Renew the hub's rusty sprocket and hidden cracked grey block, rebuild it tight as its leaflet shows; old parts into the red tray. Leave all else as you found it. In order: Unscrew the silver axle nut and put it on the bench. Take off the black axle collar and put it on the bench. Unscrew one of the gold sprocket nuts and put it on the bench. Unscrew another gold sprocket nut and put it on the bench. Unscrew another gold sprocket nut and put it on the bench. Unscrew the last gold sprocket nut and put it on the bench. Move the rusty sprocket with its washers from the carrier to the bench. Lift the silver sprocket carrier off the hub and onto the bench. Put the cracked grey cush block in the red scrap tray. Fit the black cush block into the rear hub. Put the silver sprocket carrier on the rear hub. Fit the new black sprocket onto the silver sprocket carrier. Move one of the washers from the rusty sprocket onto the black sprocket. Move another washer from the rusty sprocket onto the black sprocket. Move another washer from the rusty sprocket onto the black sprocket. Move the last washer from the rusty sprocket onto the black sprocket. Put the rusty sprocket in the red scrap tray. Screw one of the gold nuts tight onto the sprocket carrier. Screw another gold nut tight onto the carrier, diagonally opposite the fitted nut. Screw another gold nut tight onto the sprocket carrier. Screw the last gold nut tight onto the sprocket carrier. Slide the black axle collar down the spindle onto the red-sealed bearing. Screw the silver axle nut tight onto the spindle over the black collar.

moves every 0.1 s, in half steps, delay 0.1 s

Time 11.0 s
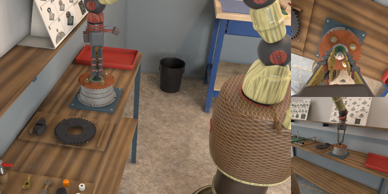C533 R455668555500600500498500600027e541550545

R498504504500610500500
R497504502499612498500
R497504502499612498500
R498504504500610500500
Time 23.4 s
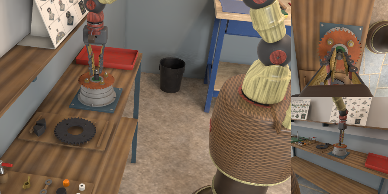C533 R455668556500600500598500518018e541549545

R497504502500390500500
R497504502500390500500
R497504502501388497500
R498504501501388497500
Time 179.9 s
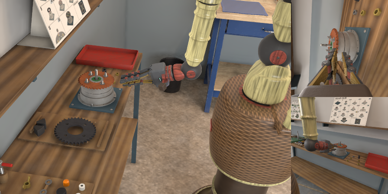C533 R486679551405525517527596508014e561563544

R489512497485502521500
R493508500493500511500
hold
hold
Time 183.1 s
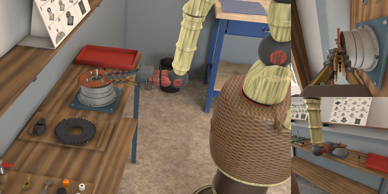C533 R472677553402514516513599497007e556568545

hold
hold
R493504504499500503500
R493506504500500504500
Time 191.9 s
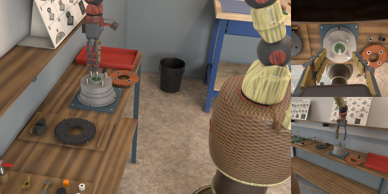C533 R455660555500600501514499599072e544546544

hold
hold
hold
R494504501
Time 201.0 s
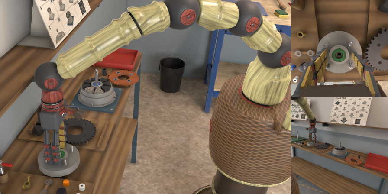C533 R435690454501600500516500599070e523579495

R500472507
R501464513
R504464537
R511474566499502498500
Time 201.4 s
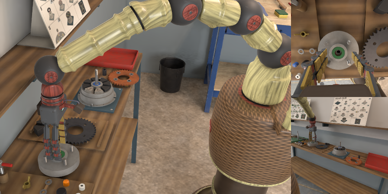C533 R435683456500600500516500599074e525573498

R516482596499514498500
R521490616499528498500
R522494622500548500500
R522494622501566497500
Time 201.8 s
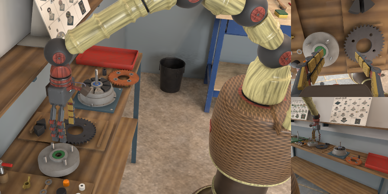C533 R440679477500600499531501595089e529562510

R521494620501574497500
R521494620501578497500
R522494622501580497500
R522494622502578499500
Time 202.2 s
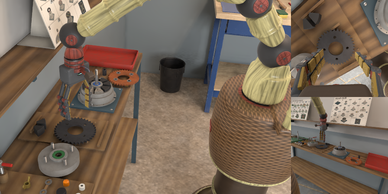C533 R445676502500600499578501563089e534555523

R521494620502576499500
R520494619501572497500
R519496612501558497500
R516500600501538497500
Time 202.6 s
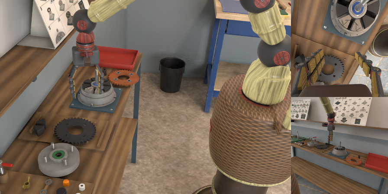C533 R451674528500600498599501512089e538552535

R511504568502518499500
R504508537502506499500
R499506514
hold
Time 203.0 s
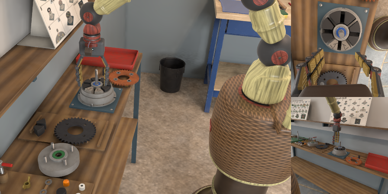C533 R454674541500600498600500499089e538551539

hold
R497504502
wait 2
R496504500
hold
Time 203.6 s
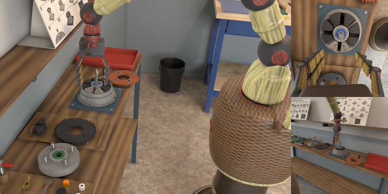C533 R454674541500600499600500499089e538551539

hold
hold
R496512505
R496520505
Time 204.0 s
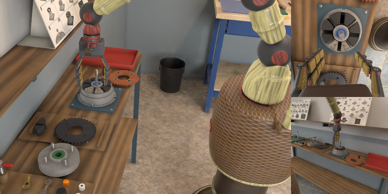C533 R453675541500600499600500499089e538552539

R498530504
R497536502
R497538502
R497534502502498499500
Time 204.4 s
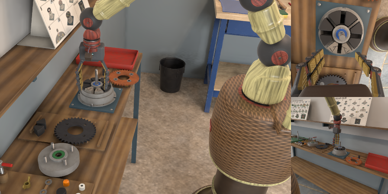C533 R453682541500600499600500499089e536555539

R498524501
R498514501
R498508504
hold
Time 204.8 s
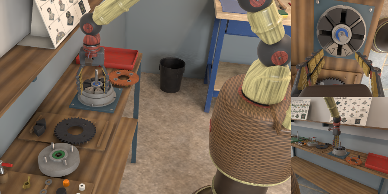C533 R454684541500600500600500500089e535556539

hold
R497504502500502500478
Re504478465
R497504502499500498500
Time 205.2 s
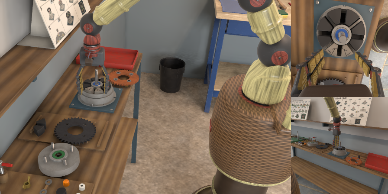C533 R454684541500600500600500499089e535556539

hold
hold
hold
hold
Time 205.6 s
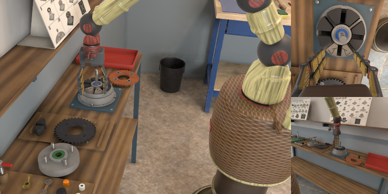C533 R454684541501600500600499500077e534556539

hold
hold
hold
hold
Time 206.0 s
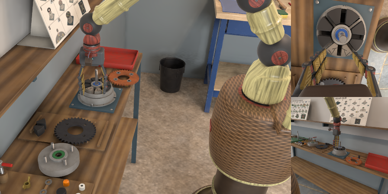C533 R454684541501600500600499500073e534556539

R497506502500500500491
hold
hold
hold
hold
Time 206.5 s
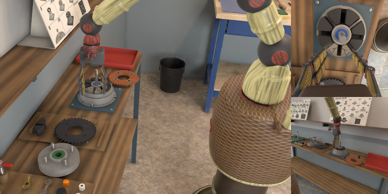C533 R454684541501600500600499500073e534556539

hold
R497500502
R497492502
R497478502
R498468504
R498466504
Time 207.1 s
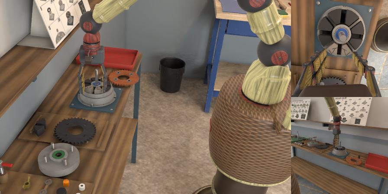C533 R453680541500600500600500500073e536553539

R498468504
R497468502
R497464502
R495452503
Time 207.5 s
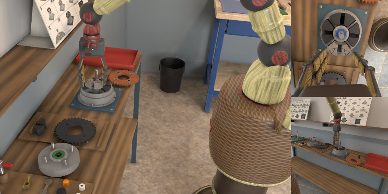C533 R454672541500600500600500500073e539549539

R496440505
R499440514501496497500
R506450529501488497500
R512468558499476498500
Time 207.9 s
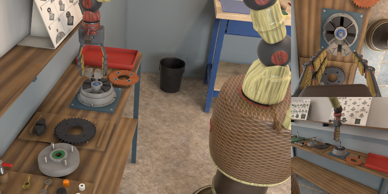C533 R454659543501600500600499502073e544544539

R521486585499466498500
R528502605499458498500
R529508611500454500500
R529516611502454499500
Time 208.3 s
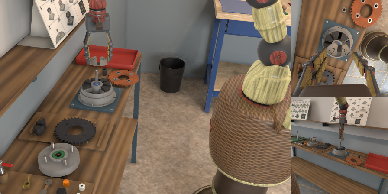C533 R461656564500600499594500534073e548543549

R528524609502456499500
R527534607502456499500
R525540608502454499500
R528542609502454499500
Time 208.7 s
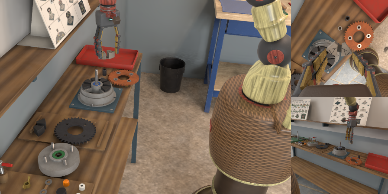C533 R468661588500600499577500564073e549546560

R530544608502456499500
R527542607503456501500
R527542607503456501500
R527542607502456499500
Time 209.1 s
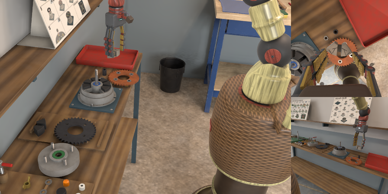C533 R475669608500600499555501584073e549552572

R527542607502456499500
R527542607502456499500
R526542606503456501500
R523540600503460501500
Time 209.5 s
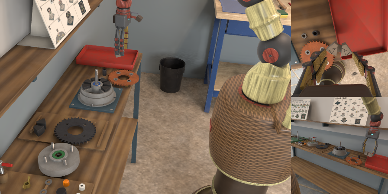C533 R482678631500600499524501597073e550561585

R520536588503466501500
R511528561502476499500
R502520534502486499500
R498510515
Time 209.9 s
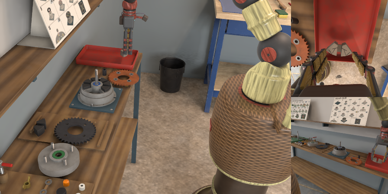C533 R487684646500600499501501600073e550568593

hold
R496502505
hold
R494506506
